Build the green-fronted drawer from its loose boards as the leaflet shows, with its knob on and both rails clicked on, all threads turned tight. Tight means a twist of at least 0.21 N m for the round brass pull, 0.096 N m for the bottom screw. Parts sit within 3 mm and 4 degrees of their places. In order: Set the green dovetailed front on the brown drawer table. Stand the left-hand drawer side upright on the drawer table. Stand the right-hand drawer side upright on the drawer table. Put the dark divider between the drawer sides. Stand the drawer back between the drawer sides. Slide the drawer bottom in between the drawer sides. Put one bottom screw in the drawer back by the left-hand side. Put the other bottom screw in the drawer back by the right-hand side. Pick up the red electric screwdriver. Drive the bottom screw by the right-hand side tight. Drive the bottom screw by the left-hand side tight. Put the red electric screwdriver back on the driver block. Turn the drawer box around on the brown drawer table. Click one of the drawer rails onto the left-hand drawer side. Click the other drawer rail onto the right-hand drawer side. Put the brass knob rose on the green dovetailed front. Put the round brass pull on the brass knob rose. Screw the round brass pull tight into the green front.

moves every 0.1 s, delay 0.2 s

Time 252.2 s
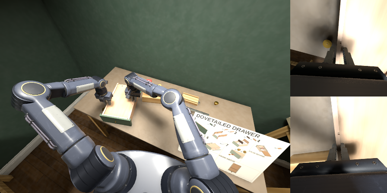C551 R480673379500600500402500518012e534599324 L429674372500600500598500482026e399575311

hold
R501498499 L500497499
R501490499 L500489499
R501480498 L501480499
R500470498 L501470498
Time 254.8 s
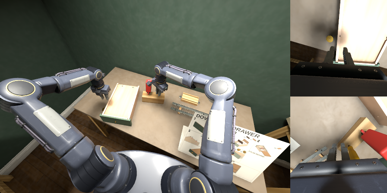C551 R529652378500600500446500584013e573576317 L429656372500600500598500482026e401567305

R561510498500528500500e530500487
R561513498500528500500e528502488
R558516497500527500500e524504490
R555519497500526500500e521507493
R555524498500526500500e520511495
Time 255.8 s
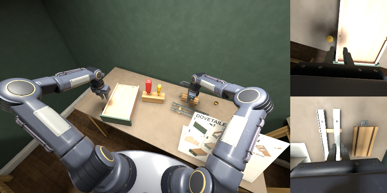C551 R587673377499600500537501593013e599579307 L428656372500600500598500482026e400567305

R501516499
hold
R500501499
hold
hold
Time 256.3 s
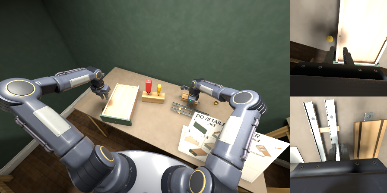C551 R589682377500600500541500591013e601586309 L428656372500600500598500482026e400566305

hold
hold
hold
R499499499
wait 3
R500508498
R500516498
R500520498
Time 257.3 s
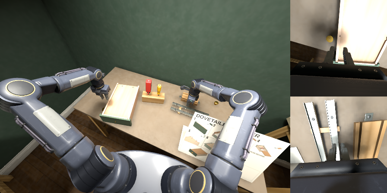C551 R589682377500600500541500591013e601585309 L428656372500600500598500482026e400566305

R500519498501500500487
R500512498
hold
hold
hold
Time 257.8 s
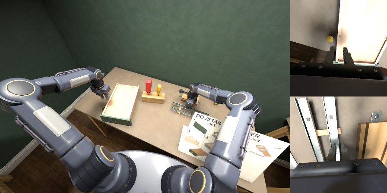C551 R589691376500600500541500591013e601590311 L428656372500600500598500482026e400566305

hold
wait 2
R500490499 L516501498500496500487
R500479499 L534503496500491500500
R502464499 L551504495500488500500
R506455498e504478488 L559505494500485500500
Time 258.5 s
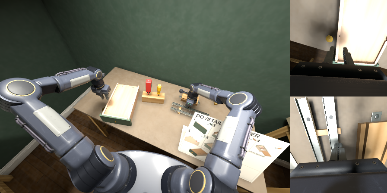C551 R589690376500600500541500591001e601589311 L431656372500600500599500484026e401566305

R522456496 L564505493500484500500
R541465492 L564506493500484500500
R554472490 L565506493501484500500e532506527
R559478489 L564506493501484500500e534508527
R562480488 L565506493500484500500
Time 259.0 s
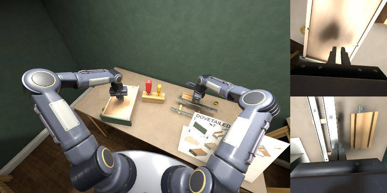C551 R598670375500600500541499591001e604579303 L462660369500600499599500511013e414566317

R563483488 L564506494500484500500
R563488488 L564506494500483500500
R558495488e515520496 L564506494500483499500
R534511492 L563506493500484499500
R509526497 L564506493501484499500
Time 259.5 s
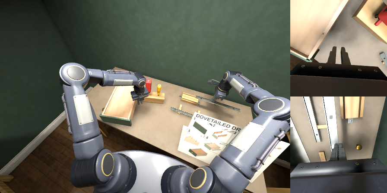C551 R631661369500600500541500591001e613580295 L496663366499600500592501539013e435569330

R486529502 L563506494501484500500e553515510
R477522503 L561506494500484500500e553518507
R481511503 L563506493500484500500e556519503
R492503501 L564506493501484499500e557520498
L563506493501484499500
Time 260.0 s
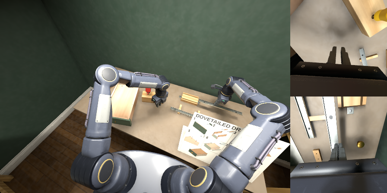C551 R634672368500600500541500591001e615587296 L533667362500600499574501567013e469578337

L564506493500484499500
L564505494500484500500
L560507494501485500500
L551515495501487499500
L537523497501490499500
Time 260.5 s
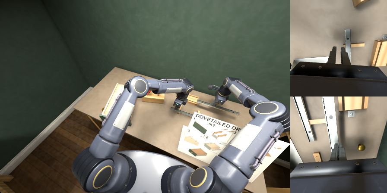C551 R633673369500600500541500591001e614587297 L564670360499600499554501584013e494588332

L519525498
L505522499
L498512501
hold
hold
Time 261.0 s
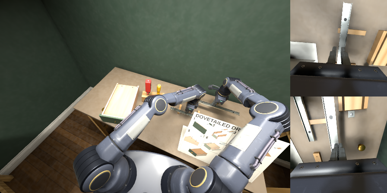C551 R633673369500600500541500591001e614587297 L581681358500600500541500591013e512605322

hold
hold
L498499499
R498498499 L497499499
L496499499
R498498499
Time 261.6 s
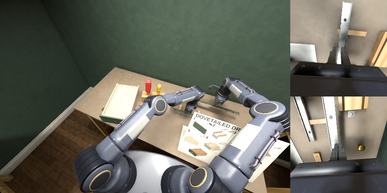C551 R633673369500600500541500591001e614587297 L580682358500600500541500591013e512605323

hold
hold
L499507499
L499516499500499500500
L498520499
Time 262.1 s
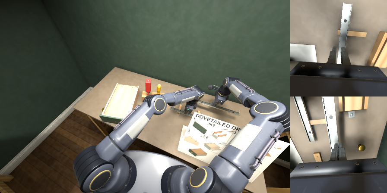C551 R633672369500600500541500591001e614587297 L580683358500600500541500591013e512605323

L498518500500500500487
L498512500
hold
hold
hold
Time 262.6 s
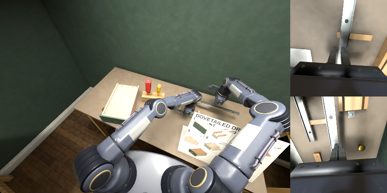C551 R633672369500600500541500591001e614586297 L580691358500600500541500591013e513611322

hold
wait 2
L498492498
L498484498
L499470499
L499460499
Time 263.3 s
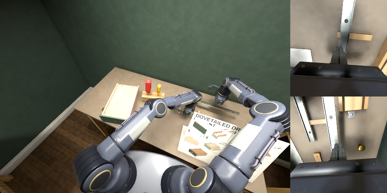C551 R633672369500600500541500591001e614586297 L580690358500600500541500591001e513611322

L499461499
L498469499
L498483498
hold
L499499499
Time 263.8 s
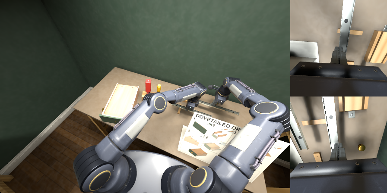C551 R633672369500600500541500591001e614586297 L580674358500600500541500591001e511600323

hold
hold
B500501499
B501508494
B503520485
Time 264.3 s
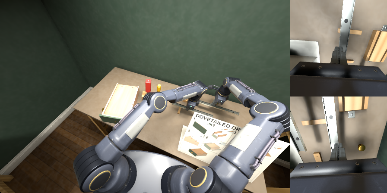C551 R633672369500600500541500591001e614586297 L580673358500600500541500591001e511600322

B505535475
B507547466
B509555459
B510560455
B510561455
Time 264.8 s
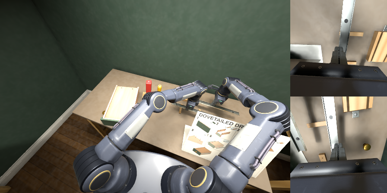C551 R632672369500600500541500591001e614586297 L579672359500600500541500591001e510599323

B509555459
B508548465
B506537473
B503522483
hold
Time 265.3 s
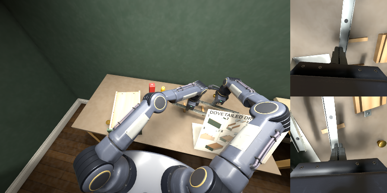C551 R633672369500600500541500591001e615587297 L580673358500600500541500591001e512600322

hold
hold
hold
hold
R498498499 L487487499497498500500
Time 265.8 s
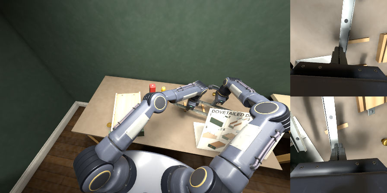C551 R633673369500600500541500591001e614587297 L580673358500600500541500591001e511600322

L476474498493496500500
L465461498490493501500
L458456497487492501500
L454452497486491501500
L453453497485490501500
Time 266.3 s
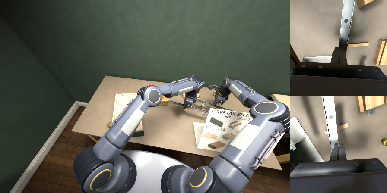C551 R633672369500600500541500591001e614586297 L572664358499600492536508593001e503592327

L451454496484489501500
R497498500501500500500 L448457495483489500500
R484492502506497500500 L446462494482488500500
R469486505513493500500 L444467494482487499500e448491509
R454479507520489499500 L442471493481485498500e443495507
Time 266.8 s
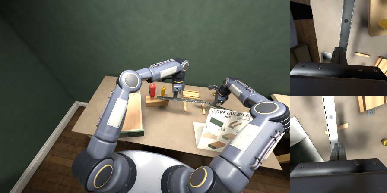C551 R632672369500600501541499591001e614586296 L547640357502594465518534592001e480578333

R443475509524487500500 L440476492480484497500
R437472511526486500500 L440481492479483496500
R438471511526487500500e494473480 L440485492480481494500
R436471510526486501500 L440489493480479493500
R437471509525486501500 L441493493481479493500
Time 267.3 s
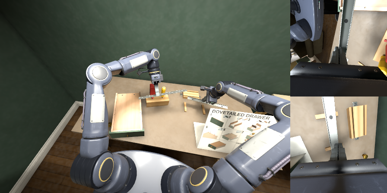C551 R609662373497593536523466591001e614569284 L518626354520577439497563578001e450573335

R448476507521488501500 L452498494484482494500
R460481505516491501500 L464501495489485495500
R465484504514492501500 L469502496491487495500
R461482503514491501500 L467503496491486494500
R450476503518489502500 L457508496489481493500
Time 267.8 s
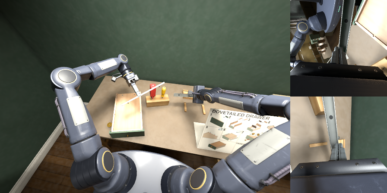C551 R579649378484571569504431572001e600553282 L490624351552552432482584550001e418573325

R442470503522487502500 L450514496487477491500
R439468502523486502500 L448521497488475491500
R437468500522484503500 L450528497490475491500e459520471
R438468497519483504500 L454532497492476492500
R437468493518481505500 L455537498493476492500
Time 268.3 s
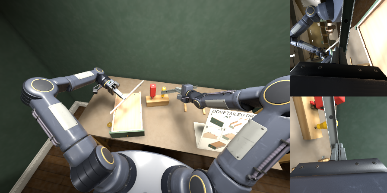C551 R554636380467545583495412546001e585547286 L469630350579531447480594527001e402576314

R435470489518479506500e494508515 L457542499494476493500
R436475487516477507500e493511519 L459544499494477494500
R437481483514474507500 L460545499495478494500
R442490479513473506500 L464545499496480495500
R451503477510472505500 L479541499497486496500
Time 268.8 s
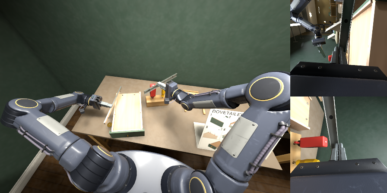C551 R516620376431511572494401510001e581551295 L443653349598513488488599505001e382594298

R462518475507471503500 L494535499499492498500
R476537474504470500500e492536534 L504527500
R491552474501472498500e490541534 L506518500
R504560477498476497500 L504508499
R514562481497481496500 L502501499
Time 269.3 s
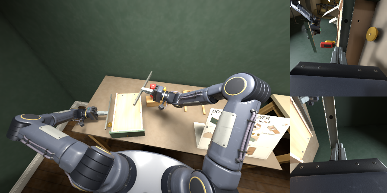C551 R495626365406499533499400494001e579564308 L435671350600507506493600500001e379607296

R519564483496484495500
R517560486496487496500
R509551490498491497500
R500540494499495498500
R495528497
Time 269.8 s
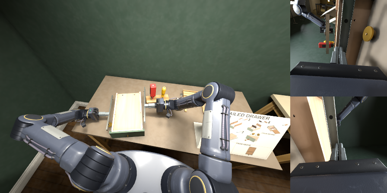C551 R501659355400506498494400499001e576587321 L436674350600508506492600500001e379609296

R495518498
R498509499
hold
hold
hold
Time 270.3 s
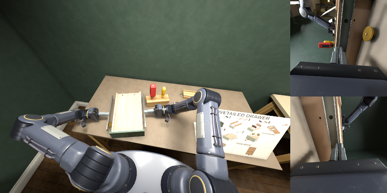C551 R499673354401508494492400500001e573599325 L436674350600508506492600500001e379608296

hold
hold
R502499499 L503499498
hold
L502499499500499500500
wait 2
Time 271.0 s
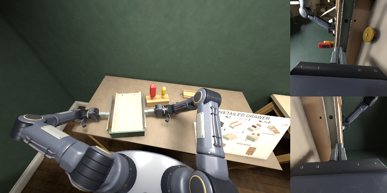C551 R500674354401508494492400500001e573599325 L437674349600508506492600500001e379608296

R501509498 L505508498
R500518498 L509516497
R498519498500499500500 L511518497
R496513498 L510513498
R495507497 L509507498
